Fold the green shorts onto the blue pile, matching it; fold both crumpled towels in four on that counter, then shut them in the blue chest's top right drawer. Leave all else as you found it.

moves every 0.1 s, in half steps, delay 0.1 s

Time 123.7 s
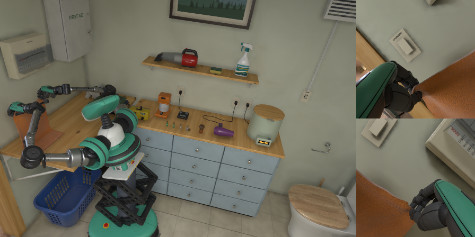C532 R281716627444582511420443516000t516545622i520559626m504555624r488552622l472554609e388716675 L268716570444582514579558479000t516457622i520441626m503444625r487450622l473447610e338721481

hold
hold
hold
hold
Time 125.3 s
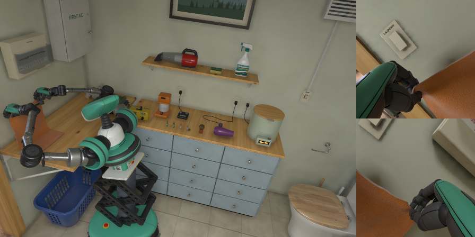C532 R270725630446584510418445516000t516545622i520559626m504555624r488552622l472554609e383718672 L258724573447584514581555479000t516457622i520442626m503444625r487450622l473447610e335722485

R486536503500500498500 L484538504500500498500
R490540502499500496500 L490540502499500496500
R498544500499500496500 L500542500
R508546498499500496500 L508546498499500496500
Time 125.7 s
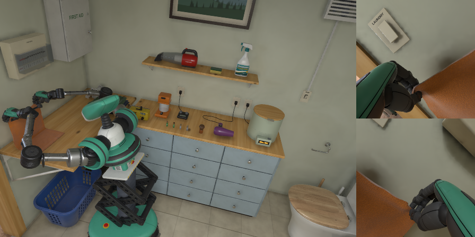C532 R268734630448585510416447516000t516544622i520559626m504555624r488552622l472554609e382722673 L256734573449585513582553478000t516457622i520442626m503444625r487450622l473447610e334725485

R514546497499500496500 L514546497499500496500
R518546496499500496500e507510511 L518544496499500496500
R524540497499500496500 L523540495499500496500e508506482
R529534493501500496500 L529536493499500496500
